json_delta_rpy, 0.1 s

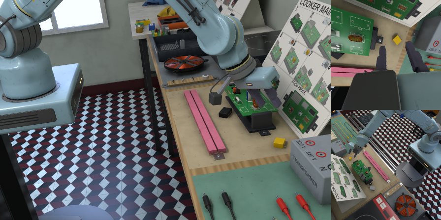R 662 -278 95, 47 -8 -88, 41 -86 30, 40. Camera 383 -993 469, 6 89 -45, 99 -12 -10

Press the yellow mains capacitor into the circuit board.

{"arm": {"position": {"x": 3.2, "y": -3.9, "z": -1.1}, "rotation": {"roll": 3.1, "pitch": 2.0, "yaw": -7.9}}}
